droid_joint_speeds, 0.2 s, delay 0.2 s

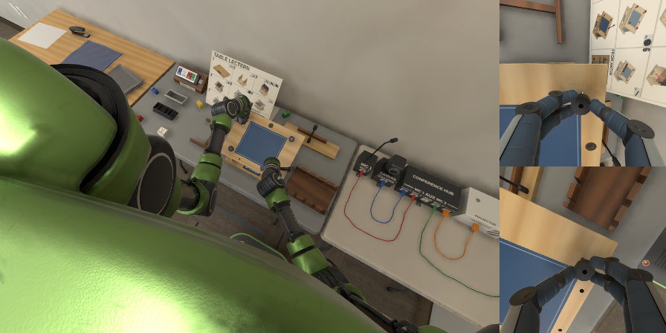R joints -51 3 79 -45 -37 -137, 465 123 911, 35 0 -94, -81 -50 -30, 16, tips 0 -16 143, 12 18 146, -12 16 145. L joints 20 7 85 34 -39 138, 626 361 969, 34 0 -94, 93 -9 34, 16, tips 0 17 144, 12 -15 146, -12 -17 145. Torso joints 810. Base. Camera 85 31 1792, 36 20 -91, 50 -87 0

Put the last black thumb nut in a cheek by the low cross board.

[0.01, 0.08, -0.08, 0.09, -0.08, -0.07, 0.99, 0.000, 0.000, 0.000, 0.000, 0.000, 0.000, 0.000, 0.000, 0.000, -0.07, 0.04, -0.09, -0.18, 0.09, 0.12, 0.99, 0.000, 0.000, 0.000, 0.000, 0.000, 0.000, 0.000, 0.000, 0.000, 0.000, 0.000, 0.000, 0.00]
